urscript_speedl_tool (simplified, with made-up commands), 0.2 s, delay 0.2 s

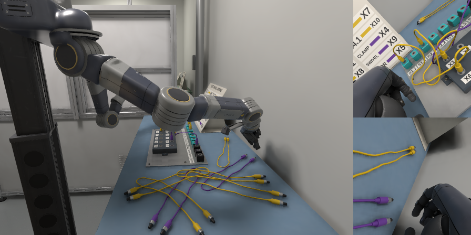R 326 339 757, 49 87 2, -5 0 100, 9, tips 18 30 106, 18 65 108, 6 43 74, -10 40 66, -22 39 60. L -136 287 1158, 0 100 0, -100 0 6, 13, tips 15 -27 125, 15 -66 125, 6 -44 75, -10 -40 66, -22 -39 59. Base. Camera 405, 0 26 96, 100 1 0

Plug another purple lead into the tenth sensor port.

right: speedl(in_tool([0.002, 0.001, 0.009, -0.02, -0.01, 0.00]), a=5)
right: rq_move(229)
right: set_thumb([0.000, 0.000, 0.000])
right: set_index([0.000, 0.000, 0.000])
right: set_middle([0.000, 0.000, 0.000])
right: set_ring([0.000, 0.000, 0.000])
right: set_little([0.000, 0.000, 0.000])
left: speedl(in_tool([0.000, 0.000, 0.000, 0.00, 0.00, 0.00]), a=5)
left: rq_move(222)
left: set_thumb([0.000, 0.000, 0.000])
left: set_index([0.000, 0.000, 0.000])
left: set_middle([0.000, 0.000, 0.000])
left: set_ring([0.000, 0.000, 0.000])
left: set_little([0.000, 0.000, 0.000])
set_base([0.000, 0.000, 0.00])
